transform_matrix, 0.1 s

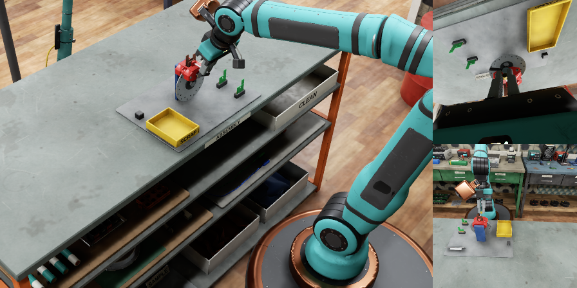R 533 88 152, 41 2 -91, -5 100 0, 10. Camera -399 1029 1071, 51 -54 -67, -70 -71 4
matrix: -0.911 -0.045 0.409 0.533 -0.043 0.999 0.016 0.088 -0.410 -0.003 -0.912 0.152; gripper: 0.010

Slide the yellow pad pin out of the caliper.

matrix: -0.914 -0.045 0.404 0.523 -0.042 0.999 0.016 0.088 -0.404 -0.003 -0.915 0.154; gripper: 0.000
